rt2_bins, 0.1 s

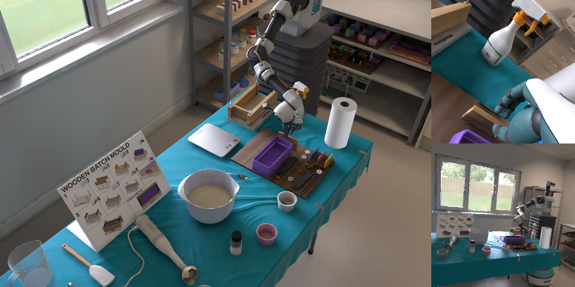R 284 -539 96, 0 0 -100, -2 100 0, 14, tips 15 32 124, 23 62 126, 6 61 125, -10 40 66, -22 39 60. Base. Camera 995 -1969 1434, -47 58 -67, 78 63 0

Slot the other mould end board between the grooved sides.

0 128 128 123 128 128 128 218 128 128 128 128 128 128 128 128 128 128 128 128 128 128 128 128 128 128
